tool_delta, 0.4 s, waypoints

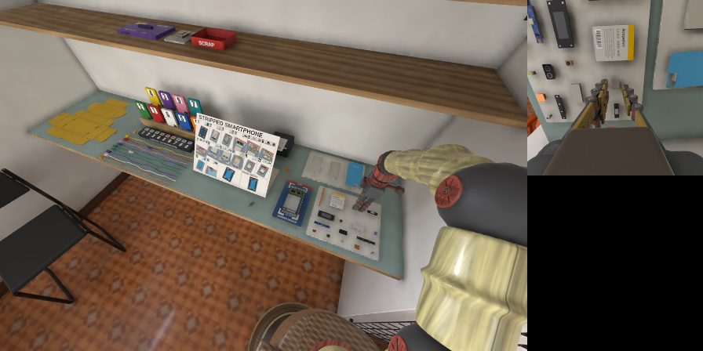R 423 759 425, 0 100 0, 38 0 92, 28. Camera 1610, 0 79 61, 100 0 0

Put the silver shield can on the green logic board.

R501502518500499501500
